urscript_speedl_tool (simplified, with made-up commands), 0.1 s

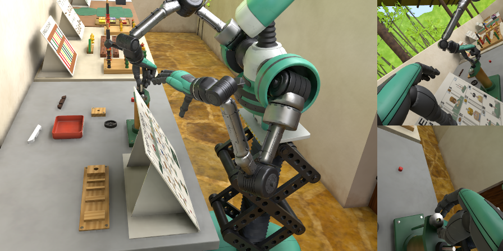R -148 529 1332, 1 100 0, 48 0 88, 21, tips 1 28 122, 23 66 125, 6 63 123, -10 42 56, -22 41 51. L -19 419 982, -40 80 45, 53 60 -59, 96, tips 15 12 123, 21 -106 124, 4 -106 125, -13 -107 122, -28 -104 102. Base. Camera 1536, 3 46 89, 100 -7 0

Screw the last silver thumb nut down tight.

right: speedl(in_tool([0.000, 0.000, 0.000, 0.00, 0.00, 0.00]), a=5)
right: rq_move(188)
right: set_thumb([-0.008, -0.014, -0.002])
right: set_index([0.000, 0.000, 0.000])
right: set_middle([0.000, 0.000, 0.000])
right: set_ring([0.000, 0.000, 0.000])
right: set_little([0.000, 0.000, 0.000])
left: speedl(in_tool([0.000, 0.000, 0.000, 0.00, 0.00, 0.00]), a=5)
left: rq_move(0)
left: set_thumb([0.000, 0.000, 0.000])
left: set_index([0.000, 0.000, 0.000])
left: set_middle([0.000, 0.000, 0.000])
left: set_ring([0.000, 0.000, 0.000])
left: set_little([0.000, 0.000, 0.000])
set_base([0.000, 0.000, 0.00])
